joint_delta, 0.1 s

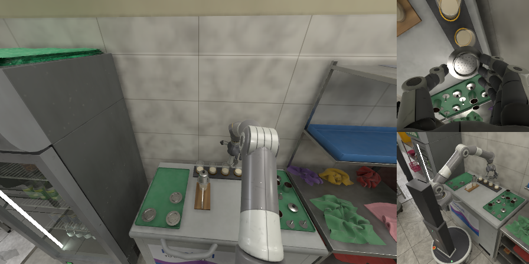R joints 23 48 5 73 -26 62 15, 718 -255 184, 9 -10 -99, 69 -71 14, 65, tips 0 -43 176, 30 44 178, 0 45 178, -30 51 178. Torso joints 870. Base. Camera 28 138 901, 83 -17 -54, -20 -98 0

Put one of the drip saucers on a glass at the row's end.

R527535495466505473479485t500503499i500497500m500497500r500500500 B500500500
